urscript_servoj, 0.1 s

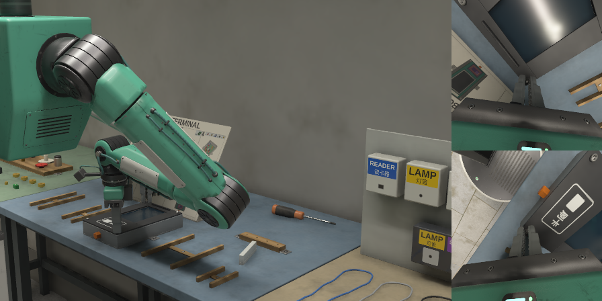R joints 35 29 -87 131 -144 101 137, 262 -59 57, 1 0 -100, 66 75 1, 7. L joints 69 29 -102 106 66 -75 -53, 473 81 56, 0 1 -100, -70 71 1, 8. Torso joints 782. Base. Camera -654 -1344 638, 70 68 -23, 70 -72 0
servoj([0.6145, 0.5002, -1.5214, 2.2889, -2.5064, 1.7713, 2.3868]) # right
rq_move(238) # right
servoj([1.2110, 0.5110, -1.7826, 1.8520, 1.1477, -1.3078, -0.9330]) # left
rq_move(237) # left
set_torso([0.782])
set_base([0.000, 0.000, 0.0000])

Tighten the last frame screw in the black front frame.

servoj([0.6142, 0.5022, -1.5205, 2.2901, -2.5057, 1.7712, 2.3861]) # right
rq_move(255) # right
servoj([1.2104, 0.5092, -1.7821, 1.8510, 1.1471, -1.3088, -0.9304]) # left
rq_move(254) # left
